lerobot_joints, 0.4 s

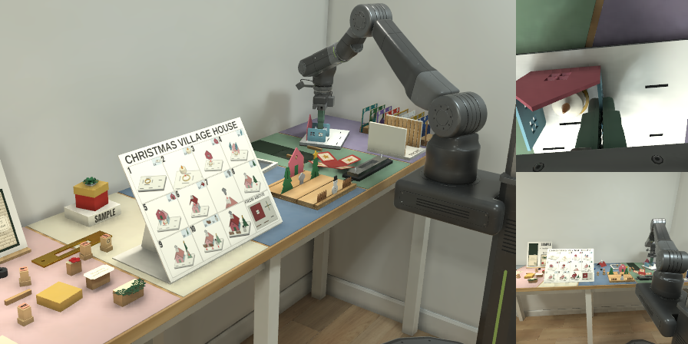R joints 19 67 48 0 65 -41, 682 -286 906, -1 0 -100, 37 -93 -1, 2. Torso joints 537. Base. Camera -585 1718 1580, 58 -74 -34, -78 -62 2
{"j1.pos": 19.2, "j2.pos": 67.2, "j3.pos": 48.1, "j4.pos": 0.1, "j5.pos": 65.1, "j6.pos": -41.1, "grip.pos": 2, "t1.pos": 537.1, "forward.pos": 0.0, "left.pos": 0.0, "turn_left.pos": 0.0}

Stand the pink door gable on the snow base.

{"j1.pos": 19.2, "j2.pos": 67.2, "j3.pos": 48.3, "j4.pos": -0.1, "j5.pos": 64.6, "j6.pos": -41.0, "grip.pos": 14, "t1.pos": 537.0, "forward.pos": 0.0, "left.pos": 0.1, "turn_left.pos": 0.0}
